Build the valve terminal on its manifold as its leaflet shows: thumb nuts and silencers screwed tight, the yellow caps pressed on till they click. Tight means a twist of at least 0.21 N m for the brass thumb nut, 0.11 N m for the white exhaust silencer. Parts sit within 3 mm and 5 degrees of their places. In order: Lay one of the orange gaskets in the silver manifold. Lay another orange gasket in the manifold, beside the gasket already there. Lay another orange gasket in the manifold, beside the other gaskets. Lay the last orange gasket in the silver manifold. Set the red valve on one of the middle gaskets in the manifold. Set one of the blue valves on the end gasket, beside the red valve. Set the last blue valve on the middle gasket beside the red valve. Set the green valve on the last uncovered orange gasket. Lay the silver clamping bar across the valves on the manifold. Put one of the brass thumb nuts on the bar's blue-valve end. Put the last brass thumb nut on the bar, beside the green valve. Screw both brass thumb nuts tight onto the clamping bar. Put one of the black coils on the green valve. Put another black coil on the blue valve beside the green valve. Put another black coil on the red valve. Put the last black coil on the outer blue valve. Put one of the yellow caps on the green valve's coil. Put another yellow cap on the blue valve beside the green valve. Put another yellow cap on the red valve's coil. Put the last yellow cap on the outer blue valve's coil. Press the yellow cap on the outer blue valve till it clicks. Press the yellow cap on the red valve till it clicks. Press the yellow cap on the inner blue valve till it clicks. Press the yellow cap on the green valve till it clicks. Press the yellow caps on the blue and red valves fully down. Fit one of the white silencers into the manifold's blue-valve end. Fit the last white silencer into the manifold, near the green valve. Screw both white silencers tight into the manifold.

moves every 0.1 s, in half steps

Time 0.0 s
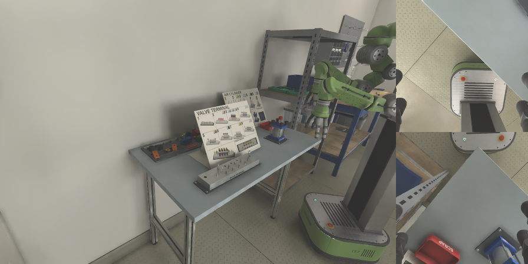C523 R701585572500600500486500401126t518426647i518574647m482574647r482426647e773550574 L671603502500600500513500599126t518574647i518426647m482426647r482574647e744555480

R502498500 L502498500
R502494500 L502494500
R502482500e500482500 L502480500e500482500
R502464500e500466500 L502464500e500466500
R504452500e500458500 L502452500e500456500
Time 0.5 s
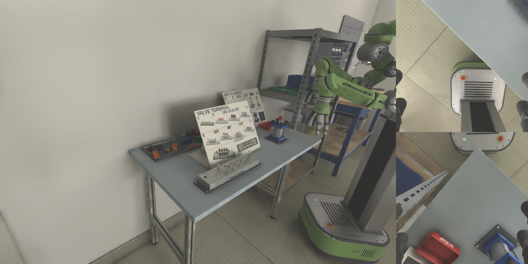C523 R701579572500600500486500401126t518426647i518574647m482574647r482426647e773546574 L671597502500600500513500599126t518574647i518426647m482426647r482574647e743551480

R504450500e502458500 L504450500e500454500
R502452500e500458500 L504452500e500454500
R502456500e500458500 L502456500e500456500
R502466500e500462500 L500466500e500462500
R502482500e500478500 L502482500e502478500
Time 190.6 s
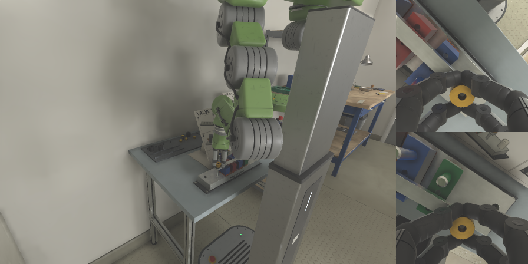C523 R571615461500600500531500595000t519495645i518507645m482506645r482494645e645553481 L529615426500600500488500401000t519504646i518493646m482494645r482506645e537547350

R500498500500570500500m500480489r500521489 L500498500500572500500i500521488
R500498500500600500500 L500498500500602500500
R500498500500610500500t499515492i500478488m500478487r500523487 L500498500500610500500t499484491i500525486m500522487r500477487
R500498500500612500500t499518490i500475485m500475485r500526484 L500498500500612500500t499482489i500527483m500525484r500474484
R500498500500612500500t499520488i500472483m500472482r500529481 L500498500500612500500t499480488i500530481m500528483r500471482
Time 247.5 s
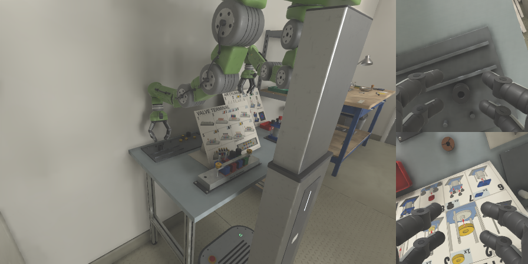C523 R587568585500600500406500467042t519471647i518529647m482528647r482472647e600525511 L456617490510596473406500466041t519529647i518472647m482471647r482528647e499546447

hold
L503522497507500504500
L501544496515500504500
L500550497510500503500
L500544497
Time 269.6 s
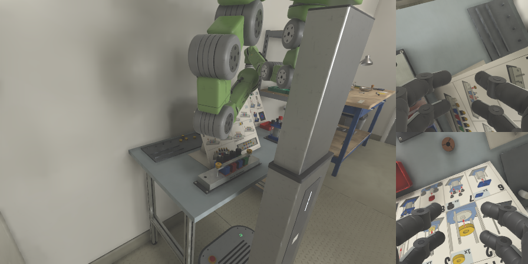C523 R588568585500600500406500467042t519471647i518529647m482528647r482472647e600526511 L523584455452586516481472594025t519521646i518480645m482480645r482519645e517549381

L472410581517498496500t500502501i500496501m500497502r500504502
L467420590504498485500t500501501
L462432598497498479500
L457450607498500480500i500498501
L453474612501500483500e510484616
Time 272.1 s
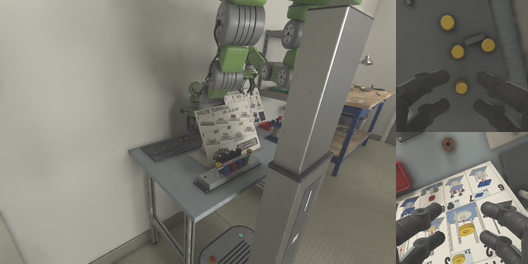C523 R588568585500600500406500467042t519471647i518529647m482528647r482472647e600526511 L498622533494600498467500594028t519522647i518478647m482478647r482522647e519546460

L500548497
L500542497
L500532497
L501520496
L501510496
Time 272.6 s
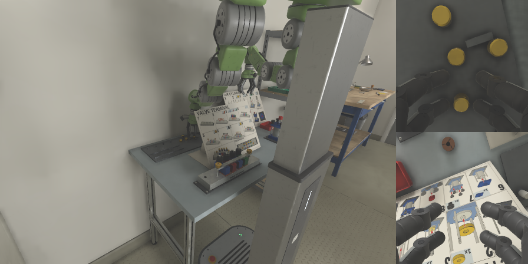C523 R588568585500600500406500467042t519471647i518529647m482528647r482472647e600526511 L498633533494600497467500594028t519522647i518478647m482478647r482522647e519545463

hold
hold
hold
Lt500497500i500503500m500503500r500497500
Lt500495500i500505500m500505500r500495500
Lt500495500i500505500r500495500
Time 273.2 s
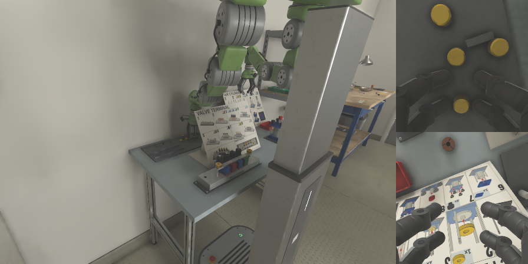C523 R588568585500600500406500467042t519471647i518529647m482528647r482472647e600526511 L498633533494600498467500594024t519520647i518480647m482480647r482520647e518545463

Lt500495500i500505500m500505500r500495500
Lt500498499i500503499m500503499r500497499
Lt500494498i500508497m500508497r500492497
Lt500491497i500513495m500514495r500486495
L500498497t500490496i500515494m500516494r500484494
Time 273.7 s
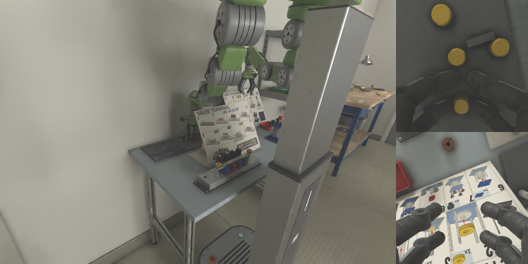C523 R588568585500600500406500467042t519471647i518529647m482528647r482472647e600526511 L498633533494600498467500594006t519512645i518490644m482485646r482515646e519545463

L500492497
L502470494t500506503i500491504m500501501r500500501
L505444491
L511414481i500491504m500501501r500499501
L517390473
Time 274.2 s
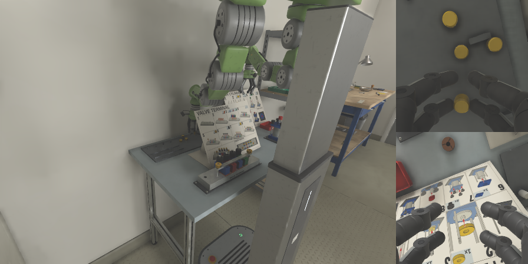C523 R588568585500600500406500467042t519471647i518529647m482528647r482472647e600525511 L500622531494600498467499594011t519514647i518487646m482484647r482516647e520548457

L523378467503500503500m500503500r500497500
L524374465506500508500
L527374465513500513500m500504499r500497499
L528374463519500518500r500496499
L532378456520502520500m500504498r500496498
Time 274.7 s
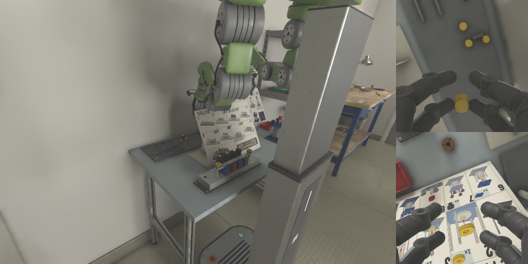C523 R588568585500600500406500467042t519471647i518529647m482528647r482472647e600525511 L506588523484598510467485593012t519514647i518486647m482484648r482516648e526549443

L537382450519504518500
L547392438514508517500m500504498r500495498
L556406424511512517500
L566438412506518515500m500505498
L575470401498522512500r500495498
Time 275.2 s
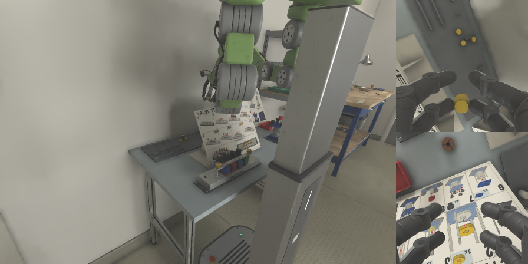C523 R588568585500600500406500467042t519471647i518529647m482528647r482472647e600525511 L520562505470592527481467592012t519514647i518486647m482484647r482516647e533545423

L576508400491526508500e499490408
L574540403486530504500m500505498r500494498e487498413
L566566412482530500500m500506498e478510427
L560584419478530498500
L555596428478530495500r500494498
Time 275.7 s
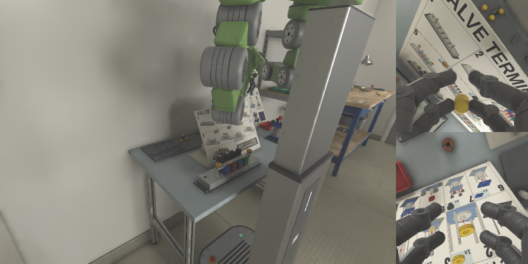C523 R588568585500600500406500467042t519471647i518529647m482528647r482472647e600526511 L539573480474594524508477597012t519514647i518486647m482485647r482515647e529547401

L551604433476528491500
L546606436475528487500
L540602442473528483500m500507498r500493498
L534586453476524482500
L527566465482518485500
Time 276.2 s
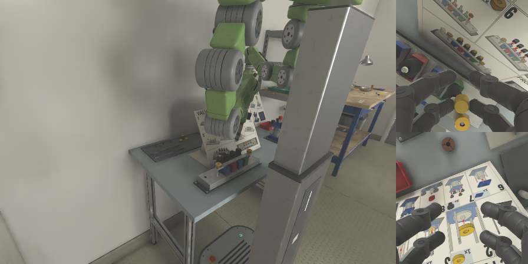C523 R588568585500600500406500467042t519471647i518529647m482528647r482472647e600526511 L551601464489599507531497595012t519514647i518486647m482485647r482515647e524555393

L514536480491510489500
L505512491
Lm500508497r500492497
hold
hold
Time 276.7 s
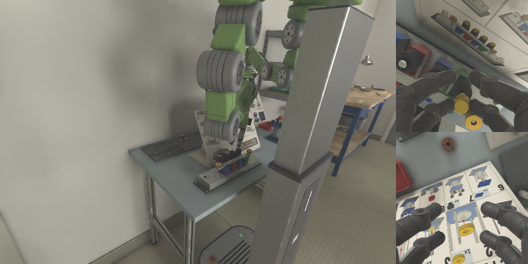C523 R588568585500600500406500467042t519471647i518529647m482528647r482472647e600526511 L553605462494600503535500594012t519514647i518486647m482485647r482515647e524556392

L498506499
L500512497m500508497
L500514497
L501514498m500509497r500492497
L501512498
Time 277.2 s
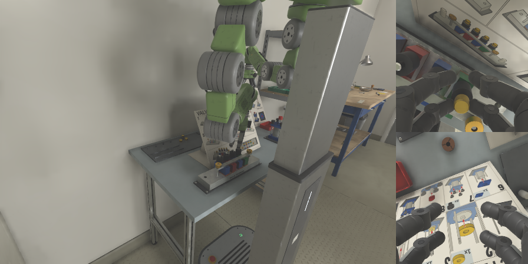C523 R588568585500600500406500467042t519471647i518529647m482528647r482472647e600526511 L553609462494600503535500594012t519514647i518486647m482485647r482515647e524557392

L500510497r500491497
hold
hold
L500500497
hold
Lm500510497
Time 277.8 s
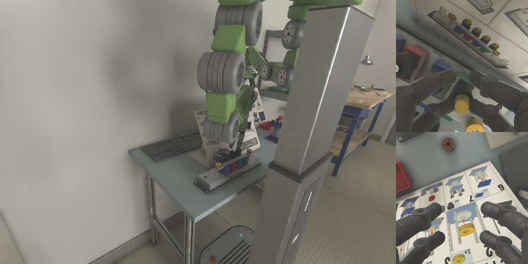C523 R588568585500600500406500467042t519471647i518529647m482528647r482472647e600526511 L553610462494600503535500594012t519514647i518486647m482485647r482515647e524557391

Lt500503500i500497500m500507497r500493497
L500500497500498500500t500508500i500492500m500500498r500500498
Lt500508500i500491500m500498498r500502498
L500498497m500497498r500503498
L500496497i500497500m500496499r500503499
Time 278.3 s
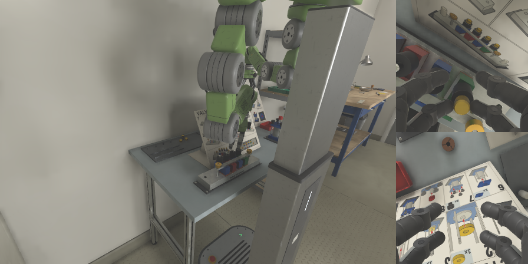C523 R588568585500600500406500467042t519471647i518529647m482528647r482472647e600526511 L553610462494600503534500594028t519522647i518478647m482483645r482517645e524557391

L501496498500502500500m500495501r500504500
Lm500495502r500505502
L500500497
hold
hold
hold
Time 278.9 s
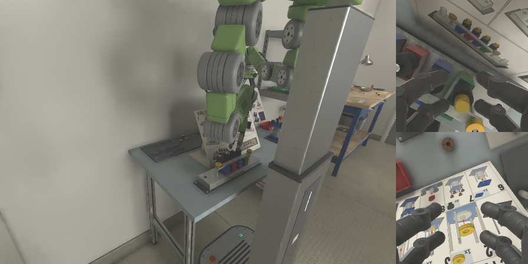C523 R588568585500600500406500467042t519471647i518529647m482528647r482472647e600526511 L553610462494600502535500594029t519523647i518477647m482478646r482523647e524557391

L495472503503496503500
L485440508509488508500
L472418518518478515500
L457408529526468522500
L449400536529462522500
